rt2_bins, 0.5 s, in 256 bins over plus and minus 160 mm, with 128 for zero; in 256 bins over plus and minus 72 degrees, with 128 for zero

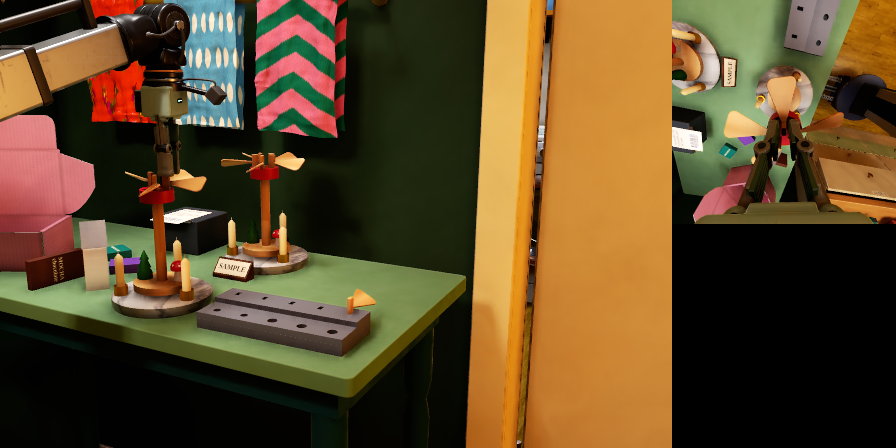R 734 -85 241, 0 0 -100, -96 -27 0, 12. Base. Camera -168 -880 426, 86 45 -24, 47 -88 0

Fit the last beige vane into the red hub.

0 132 55 119 128 129 165 191 128 128 128
